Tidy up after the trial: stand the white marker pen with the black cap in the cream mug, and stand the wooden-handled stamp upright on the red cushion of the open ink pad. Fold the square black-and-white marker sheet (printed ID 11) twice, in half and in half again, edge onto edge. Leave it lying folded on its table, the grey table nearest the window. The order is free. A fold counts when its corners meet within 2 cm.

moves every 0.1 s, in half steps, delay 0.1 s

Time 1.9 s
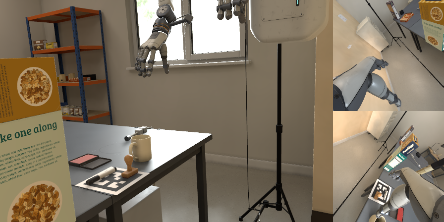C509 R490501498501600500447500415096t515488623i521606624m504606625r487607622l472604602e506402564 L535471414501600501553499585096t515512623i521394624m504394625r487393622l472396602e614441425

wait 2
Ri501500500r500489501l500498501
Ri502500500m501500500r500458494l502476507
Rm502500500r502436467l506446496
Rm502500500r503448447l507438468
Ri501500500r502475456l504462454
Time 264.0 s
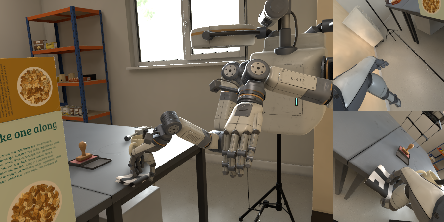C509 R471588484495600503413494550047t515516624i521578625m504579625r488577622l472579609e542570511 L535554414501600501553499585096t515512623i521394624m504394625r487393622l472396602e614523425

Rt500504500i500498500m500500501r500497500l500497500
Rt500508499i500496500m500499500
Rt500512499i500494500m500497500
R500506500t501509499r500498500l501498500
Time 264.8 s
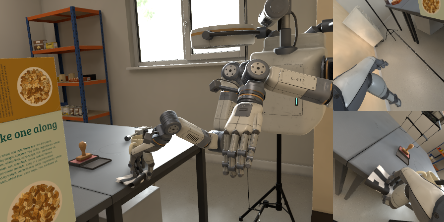C509 R471588484495600503413494550036t515524624i521575625m504575625r488570622l472572609e542570511 L535554414501600501553499585096t515512623i521394624m504394625r487393622l472396602e614523425

R499506503502500499500t500498500m500498500r500502500l500502500
Rt500497500i500498500r500504500l500503500
R498506501500500500500l500503500
hold
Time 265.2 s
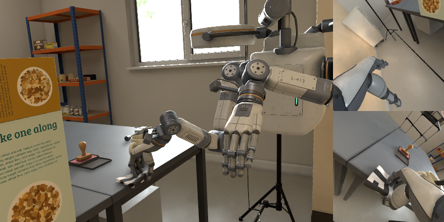C509 R470588485494600504413493550039t515520624i521574625m504574625r488573622l472575609e541570512 L535554414501600501553499585096t515512623i521394624m504394625r487393622l472396602e614523425

Rt500500501
Rm499499501
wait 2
R501506502
Rt501504499i501498500m500498500r500498500l500498500
R499506503t501507499i500498500r500494500l500494500
R497506504t501511498i500496499m500498499
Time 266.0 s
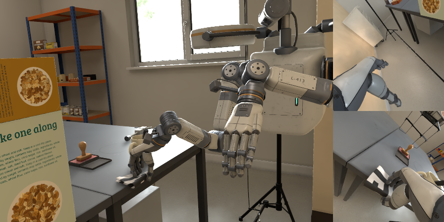C509 R470588485494600504413493550036t515521625i521572625m504572625r488572622l472573609e541570512 L535554414501600501553499585096t515512623i521394624m504394625r487393622l472396602e614523425

R497506504t501513497i500494499m500497499
R496504502r500498500l500498500
R496504502502500499500t501508498i500495499m500498500r500498500
Rt501507499i500495499m500498500
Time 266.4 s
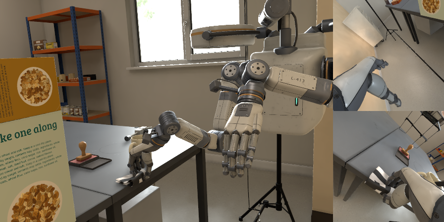C509 R469588485494600505413493550025t515529623i521569625m504569624r488567622l472569610e541570512 L535554414501600501553499585096t515512623i521394624m504394625r487393622l472396602e614523425

Rl500499500
Rr500499500l500498500
Rt500504500i500496500r500498500
Rt500502500i500497500
Rt500501500m500500501
R502504499t500499500i500499500r500501500l500501500
R504506498499500498500t500496500i500501500m500502500r500504500l500504500
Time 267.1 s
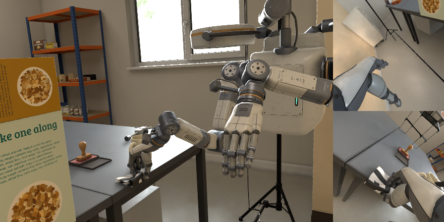C509 R469588485494600505413492550023t515530624i521568625m504568625r488565622l472567610e541570512 L535554414501600501553499585096t515512623i521394624m504394625r487393622l472396602e614523425

R507506496t500490501i500505501m500506501r500510500l500509500
R507506496t500493501i500503501m500504501r500507500l501506500
R507506496t500488500i500508500m500509500r500509500l501509500
R507506496t500496500i500504500m500505500r500503500l500503500
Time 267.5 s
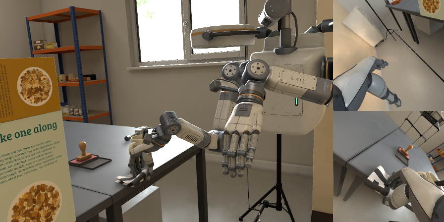C509 R470588485494600504414492550038t515520624i521573626m504573625r488574622l473575610e542570512 L535554414501600501553499585096t515512623i521394624m504394625r487393622l472396602e614523425

R505506497497500495500t500493500i500510499m500511500r500507500l500507500
R504504500496500493500t500498500r500503500l500503499e494498501
R503502501494500489500t500495500i500510500m501511500r500506500l500506499
R500500500493500488500i500508500m501508500
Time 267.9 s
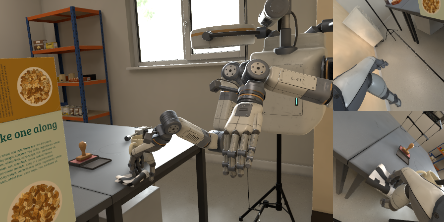C509 R471588484498600502413497550053t515514624i521583625m504583625r488580622l472582609e541570511 L535554414501600501553499585096t515512623i521394624m504394625r487393622l472396602e614523425

R498500501494500489500
R498502501495500491500i500502500
Ri499500500m500500501
R499504503i499498500m500499501
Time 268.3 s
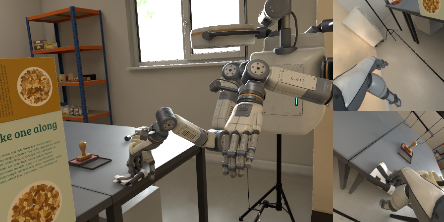C509 R471587484503600499413503550061t515512624i521588625m504588625r488582622l472584609e539569510 L535554414501600501553499585096t515512623i521394624m504394625r487393622l472396602e614523425

Ri499497500m500498501
Ri500497500m500498501
Ri500497501m500498501
R502504499i500497501m500498501
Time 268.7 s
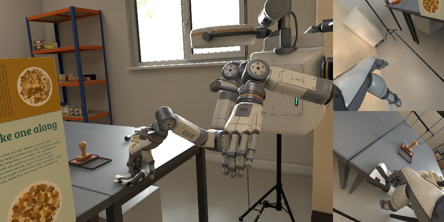C509 R471587485503600499413503550058t515512624i521585625m504585625r488582622l472584609e539569510 L535554414501600501553499585096t515512623i521394624m504394625r487393622l472396602e614523425

Ri500497501m500497501
Ri500497500
R502506499
Rm500498500
hold
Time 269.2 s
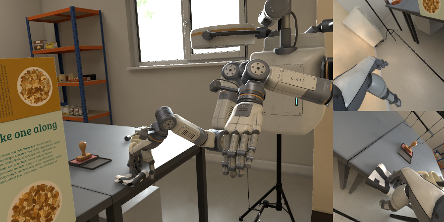C509 R471587485503600499413503550055t515512624i521582626m504582626r488582622l472584609e539569510 L535554414501600501553499585096t515512623i521394624m504394625r487393622l472396602e614523425

R493506504
R479506511i501499500
R467504519i501501500
R460504523m499502500
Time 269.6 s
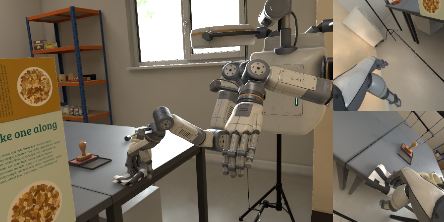C509 R467587487503600499413503550053t515512624i521580625m504580625r488582622l472584609e537568511 L535554414501600501553499585096t515512623i521394624m504394625r487393622l472396602e614523425

R458504524i500503500m499502500
R457504525m499502500
R458504524i500503500m500502500
R461504520
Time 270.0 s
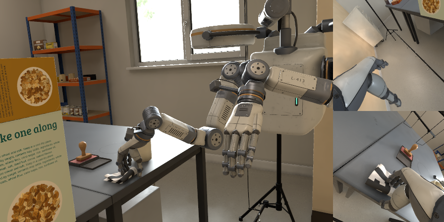C509 R458587492503600499413503550055t515512624i521581625m504582625r488582622l472584609e531566513 L535554414501600501553499585096t515512623i521394624m504394625r487393622l472396602e614523425

R472504515i501503500
hold
hold
Rm500501501
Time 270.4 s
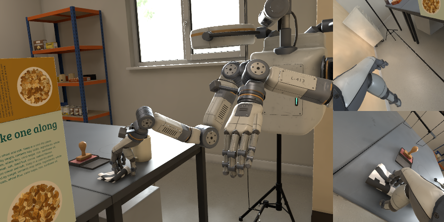C509 R454587493503600499413503550056t515512624i521583625m504583625r488582622l472584609e529565513 L535554414501600501553499585096t515512623i521394624m504394625r487393622l472396602e614523425

hold
R500498500500500500500
R500486500501500502500
R504474498502500504500i499500500
R506468499503500505500i499499500m500499500
R520464496505500509500m500499499
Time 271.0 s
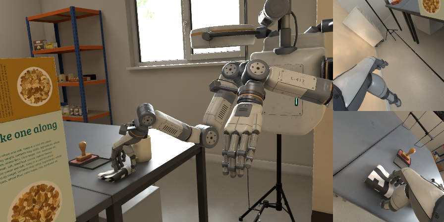C509 R455583493500600501413500550057t515512624i521584625m504583626r488582622l472584609e529564513 L535554414501600501553499585096t515512623i521394624m504394625r487393622l472396602e614523425

R542460494508500511500i500499500
R551462494509500513500
R546470494507500514500
R531482495506500511500
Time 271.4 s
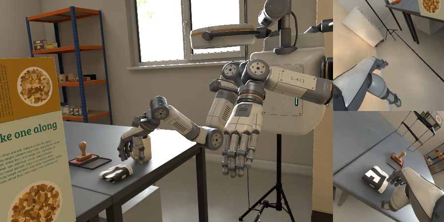C509 R464575492490599506414488549056t515512624i521583625m504582625r488582622l472584609e534567513 L535554414501600501553499585096t515512623i521394624m504394625r487393622l472396602e614523425

R515492499
hold
hold
hold
R521500498502496504500e509510513
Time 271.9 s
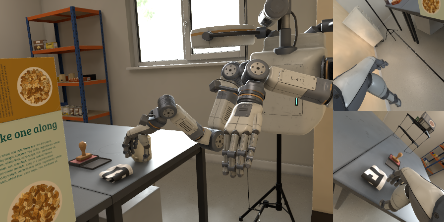C509 R466574492488599507414486549056t515512624i521583625m504582625r488582622l472584609e535568513 L535554414501600501553499585096t515512623i521394624m504394625r487393622l472396602e614523425

R547500495505490509500
R570500495507486514500
R580500498508482516500
R583502511509480518500
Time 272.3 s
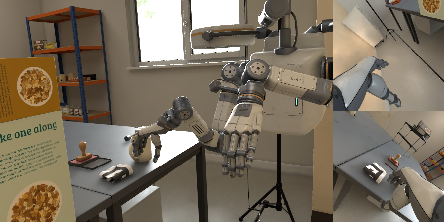C509 R479573492478597510412475540056t515512624i521583625m504582625r488582622l472584609e544574520 L535554414501600501553499585096t515512623i521394624m504394625r487393622l472396602e614523425

R577504527508478519500
R569508541507474517500e558516603
R556508547506474515500e550504612
R544504540504480512500e540494594
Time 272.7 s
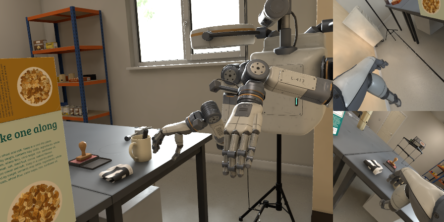C509 R494574500463592509410461522056t515512624i521583625m504582625r488582622l472584609e557578542 L535554414501600501553499585096t515512623i521394624m504394625r487393622l472396602e614523425

R528502528502488508500
R514502513502494504500
hold
hold
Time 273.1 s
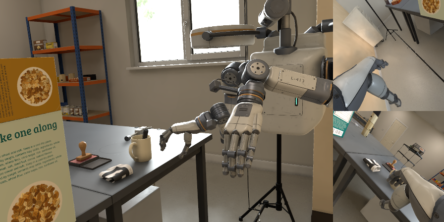C509 R498574504459591508411458516056t515512624i521583625m504582625r488582622l472584609e561576551 L535554414501600501553499585096t515512623i521394624m504394625r487393622l472396602e614523425

hold
hold
R485502485500508500500
R466500466500518500500
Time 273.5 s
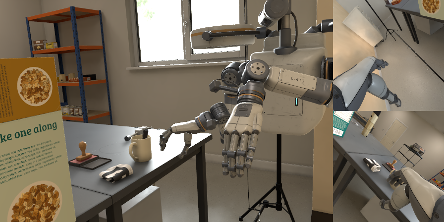C509 R496574503459591509411458518056t515512624i521583625m504582625r488582622l472584609e560577548 L535554415501600501553499585096t515512623i521394624m504394625r487393622l472396602e614523425

R450500447500526500500
R440500437500530500500
R431500437500532500500e441482388
R424498438499532498500e437470397
